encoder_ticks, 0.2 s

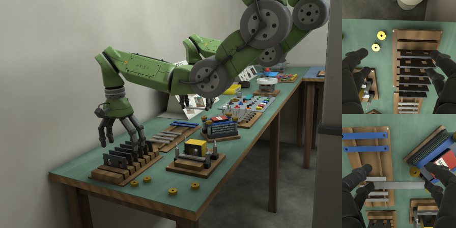R joints 3 -28 63 67 135 128 -49, 434 -216 129, 0 0 -100, -100 -1 0, 90, tips 18 -53 146, 18 53 146, -18 54 146, -18 -54 147. L joints 5 -11 47 68 49 -132 -136, 475 232 123, -1 0 -100, 100 1 -1, 105, tips 18 61 147, 18 -61 147, -18 -61 146, -18 61 147. Torso joints 831. Base. Camera -119 898 464, 50 -82 -28, -86 -50 -7
2083,1727,2765,2815,3579,3500,1491,90,18,-53,146,18,53,146,-18,54,146,-18,-54,147,2106,1920,2581,2826,2601,543,499,105,18,61,147,18,-61,147,-18,-61,146,-18,61,147,831,0,0,2048

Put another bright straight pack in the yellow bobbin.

2083,1724,2768,2816,3577,3504,1489,91,18,-53,147,18,53,146,-18,49,147,-18,-50,147,2110,2027,2508,2755,2552,617,447,105,18,61,147,18,-61,147,-18,-61,146,-18,61,147,831,0,0,2048
